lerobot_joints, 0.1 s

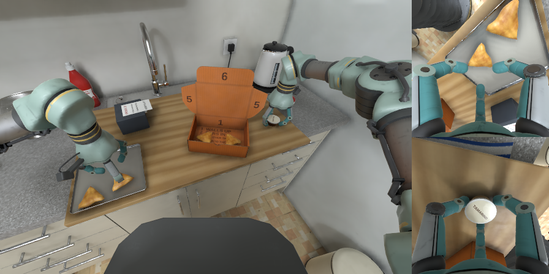R joints 99 25 -124 50 -88 87 -8, 649 -288 47, 0 0 -100, -100 -2 0, 51, tips 0 -32 147, 30 17 147, -30 18 147. L joints 74 59 -65 132 -136 130 126, 369 269 99, 0 0 -100, -21 98 0, 48, tips 0 32 133, 28 -16 133, -28 -16 133. Torso joints 402. Base. Head 0 47. Camera 106 1 527, 68 0 -73, 0 -100 0
{"right_j1.pos": 99.2, "right_j2.pos": 25.0, "right_j3.pos": -124.3, "right_j4.pos": 50.1, "right_j5.pos": -88.5, "right_j6.pos": 86.6, "right_j7.pos": -7.9, "right_grip.pos": 36, "right_thumb_x.pos": 0.0, "right_thumb_y.pos": -31.8, "right_thumb_z.pos": 147.0, "right_index_x.pos": 30.3, "right_index_y.pos": 17.1, "right_index_z.pos": 146.6, "right_middle_x.pos": -30.0, "right_middle_y.pos": 17.5, "right_middle_z.pos": 147.1, "left_j1.pos": 74.2, "left_j2.pos": 58.9, "left_j3.pos": -65.2, "left_j4.pos": 131.7, "left_j5.pos": -136.2, "left_j6.pos": 130.1, "left_j7.pos": 126.4, "left_grip.pos": 34, "left_thumb_x.pos": 0.0, "left_thumb_y.pos": 31.9, "left_thumb_z.pos": 132.7, "left_index_x.pos": 27.8, "left_index_y.pos": -16.4, "left_index_z.pos": 133.1, "left_middle_x.pos": -28.1, "left_middle_y.pos": -16.0, "left_middle_z.pos": 133.0, "t1.pos": 402.4, "forward.pos": 0.0, "left.pos": 0.0, "turn_left.pos": 0.0, "pan.pos": 0.0, "tilt.pos": 46.9}

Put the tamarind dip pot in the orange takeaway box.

{"right_j1.pos": 99.2, "right_j2.pos": 25.0, "right_j3.pos": -124.3, "right_j4.pos": 50.1, "right_j5.pos": -88.5, "right_j6.pos": 86.6, "right_j7.pos": -7.8, "right_grip.pos": 29, "right_thumb_x.pos": 0.0, "right_thumb_y.pos": -25.8, "right_thumb_z.pos": 147.0, "right_index_x.pos": 25.2, "right_index_y.pos": 15.1, "right_index_z.pos": 146.7, "right_middle_x.pos": -24.9, "right_middle_y.pos": 14.5, "right_middle_z.pos": 147.1, "left_j1.pos": 74.2, "left_j2.pos": 58.9, "left_j3.pos": -65.2, "left_j4.pos": 131.7, "left_j5.pos": -136.2, "left_j6.pos": 130.1, "left_j7.pos": 126.4, "left_grip.pos": 34, "left_thumb_x.pos": 0.0, "left_thumb_y.pos": 31.1, "left_thumb_z.pos": 132.7, "left_index_x.pos": 27.8, "left_index_y.pos": -16.5, "left_index_z.pos": 133.1, "left_middle_x.pos": -27.8, "left_middle_y.pos": -16.1, "left_middle_z.pos": 133.4, "t1.pos": 402.4, "forward.pos": 0.0, "left.pos": 0.0, "turn_left.pos": 0.0, "pan.pos": -0.2, "tilt.pos": 46.9}
